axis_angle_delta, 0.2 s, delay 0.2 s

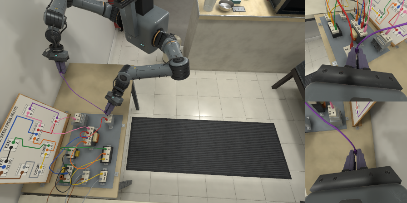R 616 -130 252, 44 16 -88, 62 -77 16, 10. L 618 232 141, 83 3 -56, 4 -100 0, 10. Base. Camera 703 669 986, -33 -28 -90, -63 77 -1

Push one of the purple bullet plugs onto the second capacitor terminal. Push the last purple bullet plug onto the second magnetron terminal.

right position: 0.0 0.0 0.0; gripper: 0.0
left position: 0.0 0.0 -1.4; rotation: -0.52 -0.61 -0.60 0.1; gripper: 0.0
base: 0.0 0.0 0.0
